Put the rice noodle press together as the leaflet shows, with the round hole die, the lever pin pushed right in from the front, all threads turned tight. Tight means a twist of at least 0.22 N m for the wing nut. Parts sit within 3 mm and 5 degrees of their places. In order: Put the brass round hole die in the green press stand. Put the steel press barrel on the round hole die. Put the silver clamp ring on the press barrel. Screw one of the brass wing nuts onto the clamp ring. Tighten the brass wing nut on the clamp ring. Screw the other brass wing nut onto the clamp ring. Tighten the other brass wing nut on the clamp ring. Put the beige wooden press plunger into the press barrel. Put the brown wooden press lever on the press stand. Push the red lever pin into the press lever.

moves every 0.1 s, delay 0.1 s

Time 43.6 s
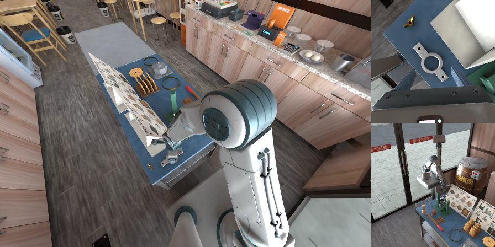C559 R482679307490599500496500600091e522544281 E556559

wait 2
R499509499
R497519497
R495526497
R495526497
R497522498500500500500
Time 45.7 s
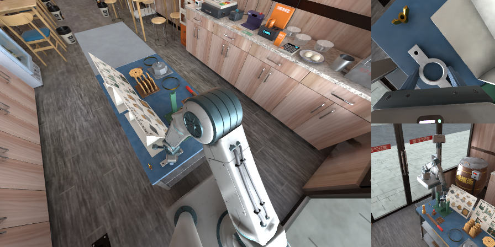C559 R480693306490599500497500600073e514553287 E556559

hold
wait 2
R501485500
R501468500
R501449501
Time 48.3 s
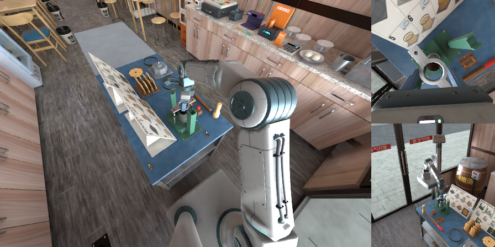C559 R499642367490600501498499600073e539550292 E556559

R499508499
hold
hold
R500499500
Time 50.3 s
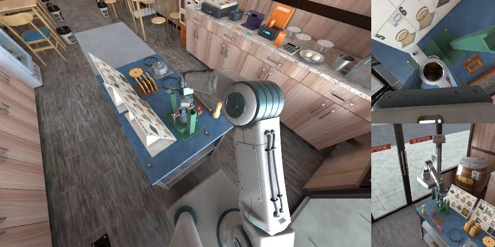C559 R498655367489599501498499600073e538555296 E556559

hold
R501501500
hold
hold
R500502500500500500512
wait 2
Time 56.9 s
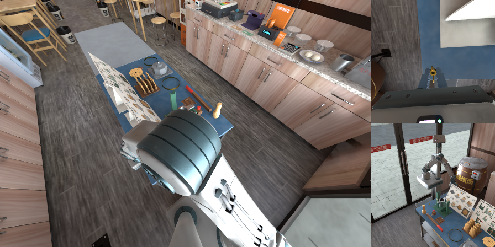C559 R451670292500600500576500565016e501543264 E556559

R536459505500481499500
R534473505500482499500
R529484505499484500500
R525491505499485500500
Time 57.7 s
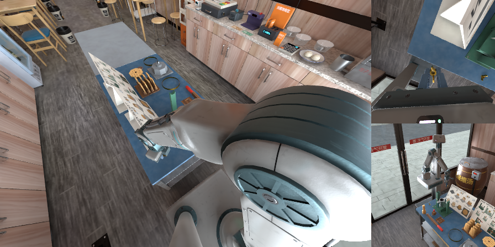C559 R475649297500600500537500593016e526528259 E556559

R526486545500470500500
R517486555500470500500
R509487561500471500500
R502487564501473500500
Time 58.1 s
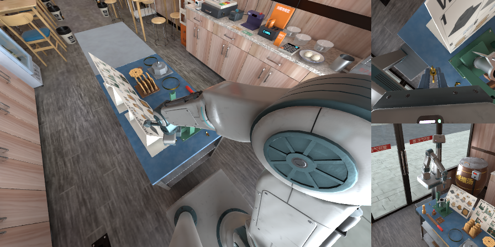C559 R486643314500600500497500600016e534529265 E556559

R498488565501475500500e500523535
R496489565501476500500
R496491562500478500500
R497501552500481501500
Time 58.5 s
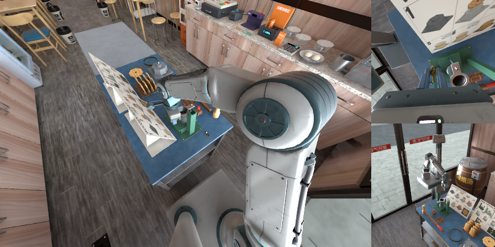C559 R486638341500600500461500592016e536539280 E556559

R498512540501486501500
R498518523501491500500
R498517510
R499513501
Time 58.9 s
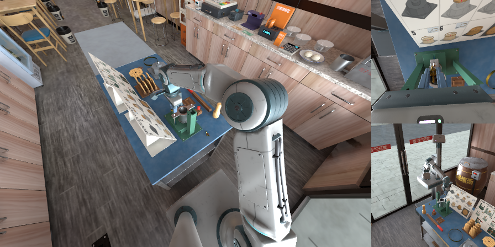C559 R485642358500600500443500582016e535550291 E556559

R500507499
R500503499
hold
hold
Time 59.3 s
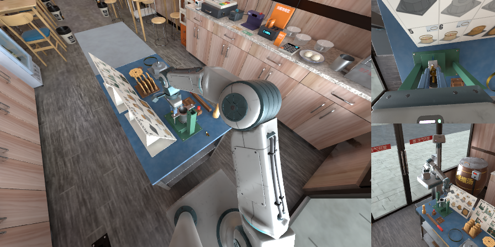C559 R485645358500600500442500582016e534552293 E556559

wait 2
R500507499
R499513499
R499515499
R499510500
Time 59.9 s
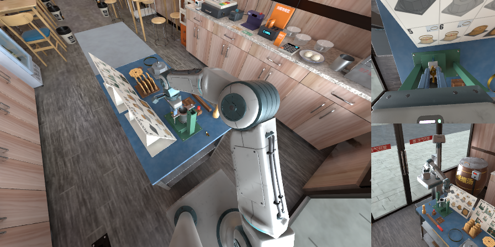C559 R485648358500600500442500582016e534553294 E556559

R500508500
R500508500500502500500
R500506500500511500500
R499502500500523500500
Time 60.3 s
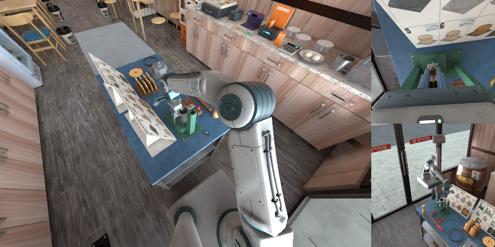C559 R485652358500600500443500582016e533554295 E556559

R499502500500538500500
R499502500500550500500
R499502500499556500500
R499502500499557500500
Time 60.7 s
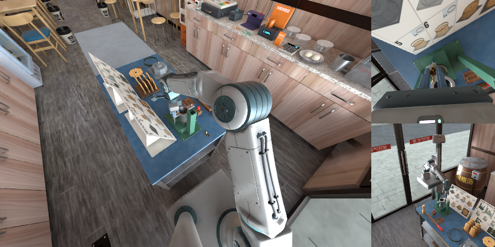C559 R485652358500600500487500599016e530553293 E556559

R499502500499558499500
R499502500499556499500
R499502499499547500500
R499502499500534500500
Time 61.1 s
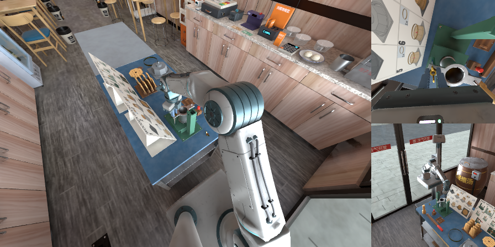C559 R485652358500600499561500579016e524553291 E556559

R499502499500519500500
hold
hold
hold
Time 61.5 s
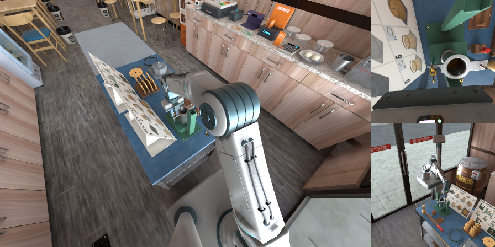C559 R485652358500600500583500556016e522552290 E556559

hold
R499502499499501500530
hold
R499502500500500500500
hold
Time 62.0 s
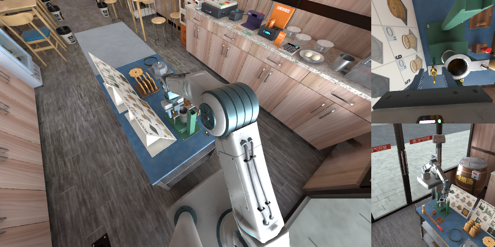C559 R485653358500600499583501555046e522553290 E556559

R500496498
R499490497
R499489492e498490491
R500493484
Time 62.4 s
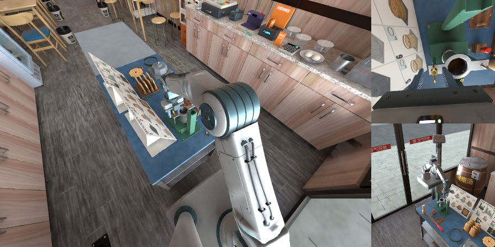C559 R485651358500600499583501556046e522552289 E556559

R498497479
R494499480
R488500486
R483500493
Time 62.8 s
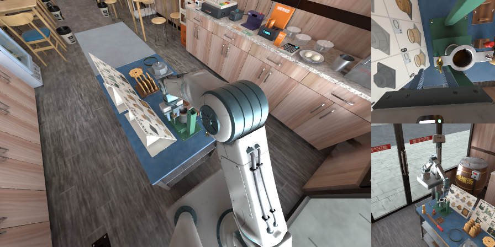C559 R483650351500600500583500555047e521547284 E556559

R481500501
R481500510
R486500517
R491500521
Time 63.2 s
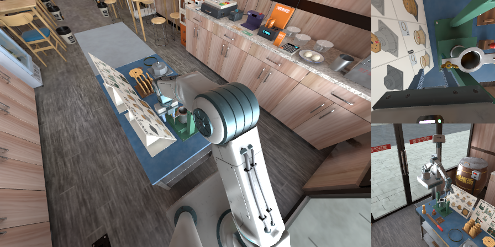C559 R477650351500600499583500555047e518549285 E556559

R500501521
R509501517
R516500509
R519500502
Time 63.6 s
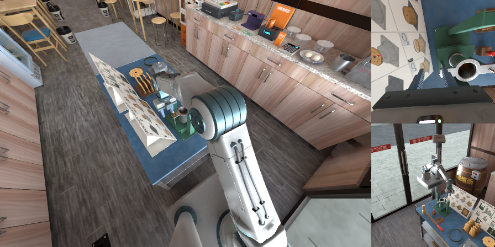C559 R476650358500600499583501555045e517555289 E556559

R521500494
R519500486
R512500480
R504499478
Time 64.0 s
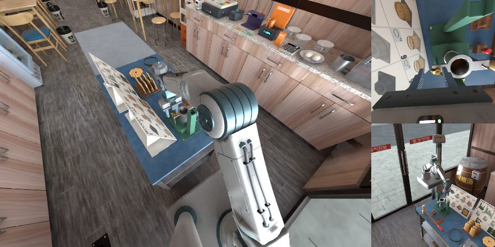C559 R483650356500600499583501556046e521551287 E556559

R495499482
R487500487
R482500494
R479500502
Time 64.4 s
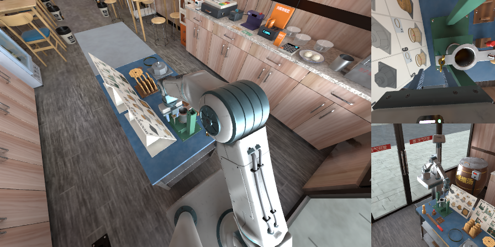C559 R482650350500600500583500555047e521547284 E556559

R482500511
R486500518
R493500520
R501501520
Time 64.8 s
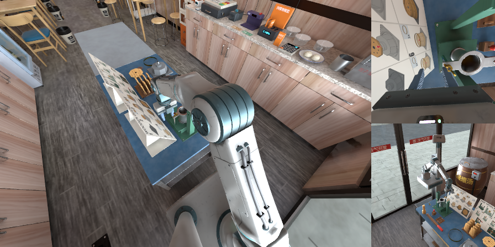C559 R476650353500600499583500555046e517551287 E556559

R511501515
R516500508
R520500501
R521500493
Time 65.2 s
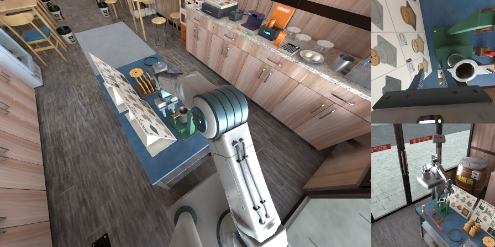C559 R478650359500600499583501555045e519554290 E556559

R517500485
R511500478
R502499479
R493499482
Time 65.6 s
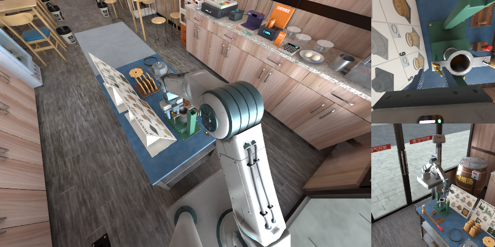C559 R484650354500600499583501556046e522549286 E556559

R485500488
R481500496
R480500504
R482500513
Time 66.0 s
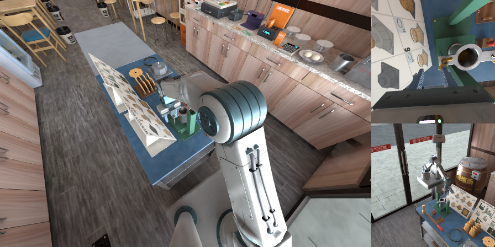C559 R480650350500600499583500555046e520548284 E556559

R488501518
R494500521
R503500519
R511500514
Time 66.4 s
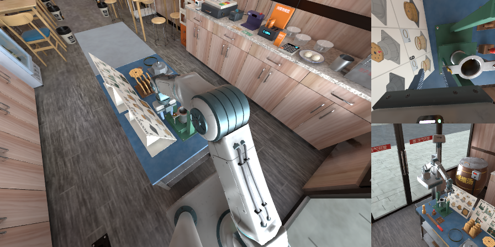C559 R475650356500600499583500555046e517553288 E556559

R516500506
R521500500
R521500491
R517500484e506484487
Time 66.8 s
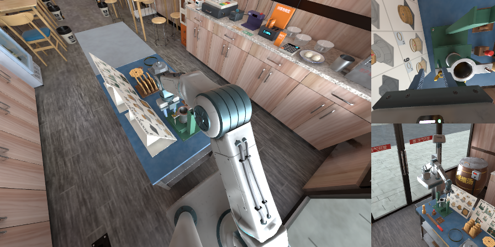C559 R480650358500600499583501555045e520553290 E556559

R509500478
R500499478
R491499483
R485500490
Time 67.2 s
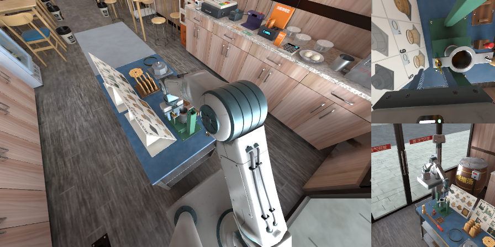C559 R484650352500600500583500556046e522547285 E556559

R481500497
R480500506
R483500512
R489500515
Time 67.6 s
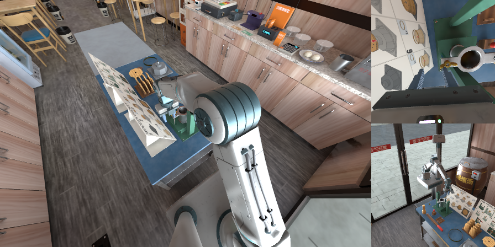C559 R478650350500600499583500555046e518549285 E556559

R493500514
R498500512
R500497507
R501491502
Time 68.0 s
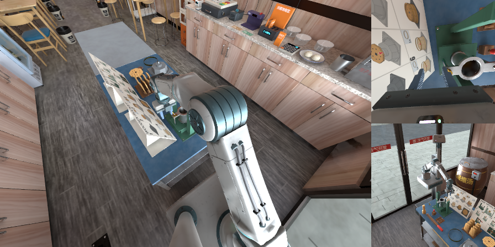C559 R475650355500600499583501555046e516553288 E556559

R510488501
R528491505
R535497508
R524500506
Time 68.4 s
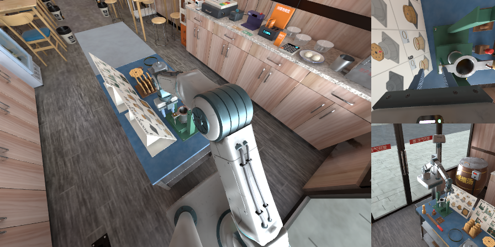C559 R479647357500600499583500556046e520551288 E556559

R509500501
R501500499
R500500499
hold
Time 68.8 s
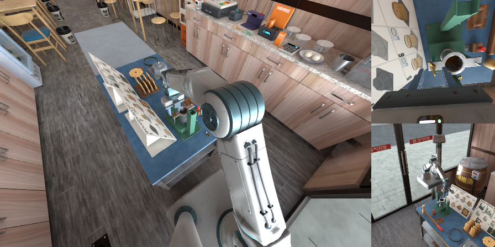C559 R485647358500600499583501556046e523550288 E556559

hold
hold
hold
R500507500500500500492
R500513500500500500486
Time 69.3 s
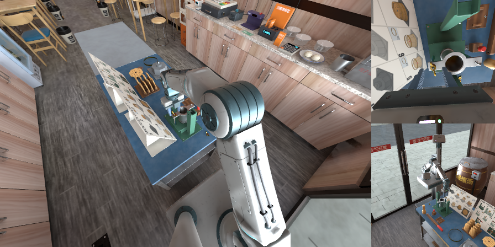C559 R485647358500600499583501555046e523550288 E556559

R500516500
R499512500500500500468
R500507499
R500504499
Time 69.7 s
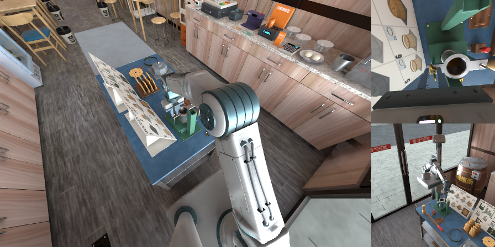C559 R485652358500600499583500555016e522552289 E556559

hold
R500504499500502500500
R500504499500509500500
R500504499499520500500
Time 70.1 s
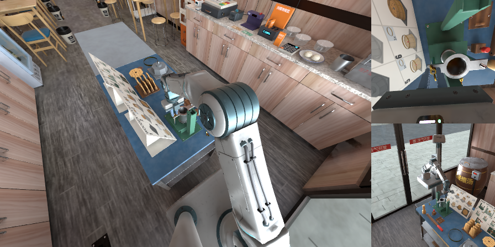C559 R485652358500600500584500555015e522552289 E556559

R500504499499533500500
R499504499499543500500
R499504499499548499500
R499504499499549499500
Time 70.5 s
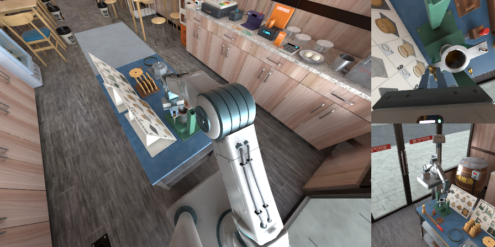C559 R485652358499600500599501517015e519552288 E556559

R499504499499549500500
R499504499500550500500
R499504499500550500500e483502493
R499505499499550499500
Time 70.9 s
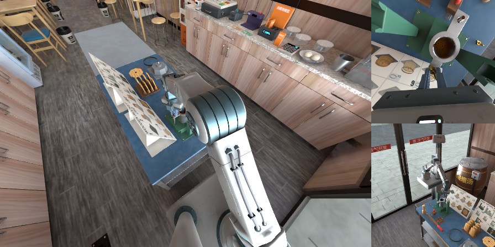C559 R485652358499600500587501451015e514552286 E556559

R499505499499549499500
R499505499499548500500
R499505499500540500500
R499505499500532500500
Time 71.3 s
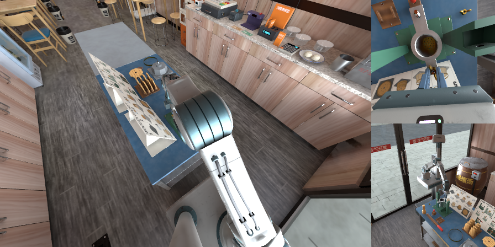C559 R485652359499600500537501407015e508553283 E556559

R499505499499529499500
R499505499499530500500
R499505499499529500500
R499505499500526500500
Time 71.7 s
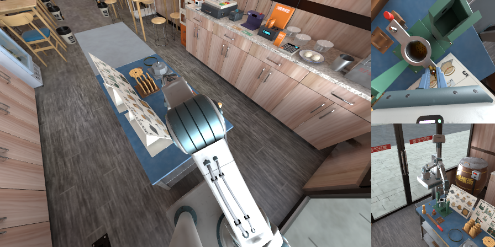C559 R485652358500600501495501400015e505554281 E556559

R499505499499522499500
R499505499499518500500
R499505499499512500500
hold
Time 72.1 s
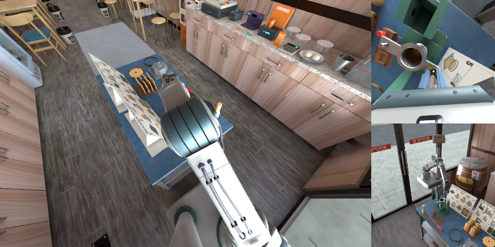C559 R485652359500600501466501406015e503554281 E556559

hold
hold
hold
R499504499499502500515
hold
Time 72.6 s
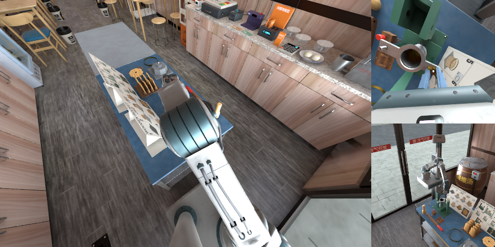C559 R485652359500600501463501407015e502554280 E556559

R499504499
hold
R501491499
R501478500
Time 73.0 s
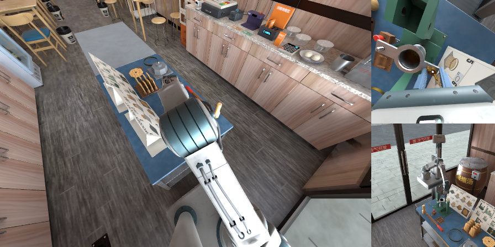C559 R485653358500600500461500408030e502555281 E556559

R503461499501496500500
R507447498501491500500
R513448497500483500500
R519463496500476500500e517482491
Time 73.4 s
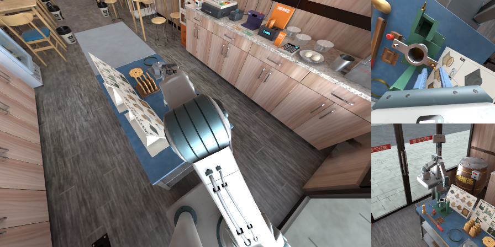C559 R487636358500600501469501405030e506549277 E556559

R523481495500471500500e517485493
R524490494500469500500e518486495
R524493494499468500500e519487497
R524495495500468500500e518489497
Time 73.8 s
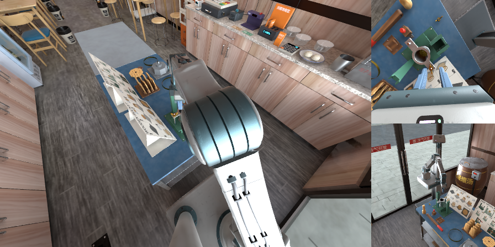C559 R496628355500600501509501400030e513542273 E556559

R523496495500468500503
R524495494500468501500
R525494494500468500500
R525495494500468500500
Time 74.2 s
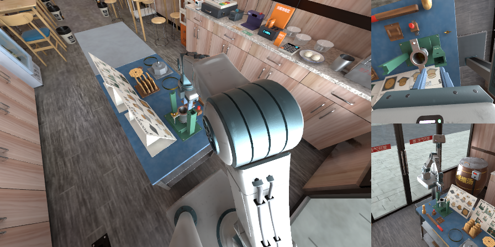C559 R506626353499600500552501415033e521537272 E556559

R523494495500467500500
R524494495500468500500
R525495494500468500500
R524495494500468500500
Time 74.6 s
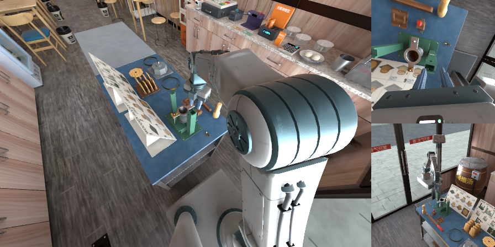C559 R515624351500600500584500446033e528533270 E556559

R524495494500468500500
R524496495500468500500
R524500494500468500503
R524507495500468500500
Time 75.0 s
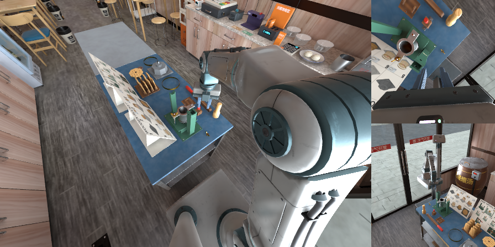C559 R525622349500600500599500489035e535530267 E556559

R523521495500469500500
R522536495500471500500
R518551496500475500500e505509517
R514560497500480500500e502515524
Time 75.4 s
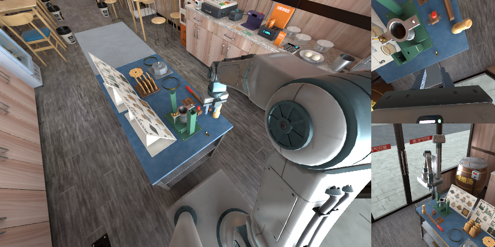C559 R534633346500600500595500530036e541530269 E556559

R510565498500486500500e501520529
R506566499500491500500e501524532
R504561499500495500500e500525531
R501553499e499524527
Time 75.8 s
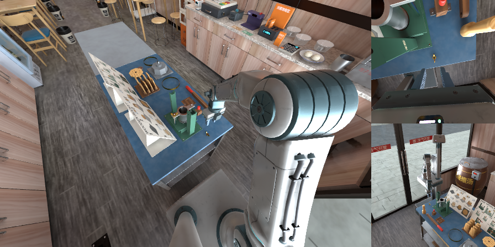C559 R538659346500600499588500547036e542538280 E556559

R501541499e499520521
R501529500501500501500e499515515
R501518500e500510509
R500510500e500506505
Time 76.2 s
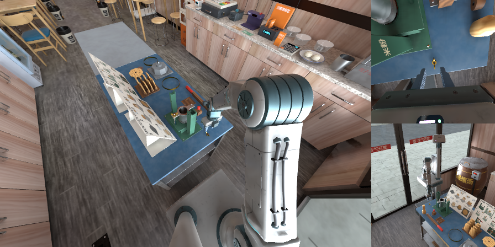C559 R539675345500600500587500549036e541547289 E556559

R500504500e500503503
Re500501501
R500501500
hold
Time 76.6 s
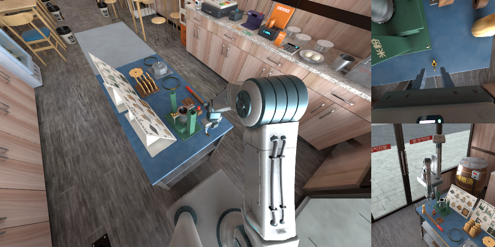C559 R539676345500600500587500549036e541548291 E556559

hold
hold
R501510499
R503522499
R503533499
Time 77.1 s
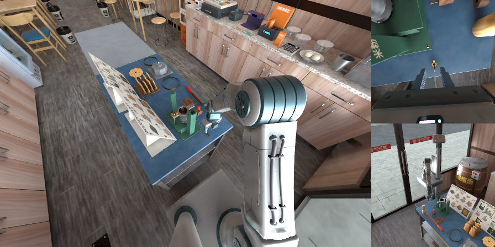C559 R539679345500600500587500549036e541549292 E556559

R502534500
R501528499
R501519499
R500511500
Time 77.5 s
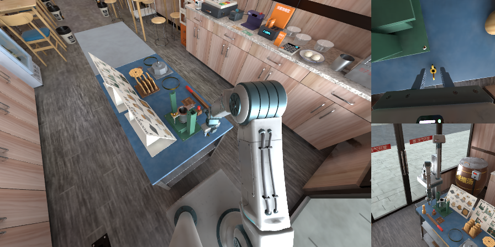C559 R540691345500600500587500549036e542557298 E556559

R500506500
hold
hold
R500500500500500500464
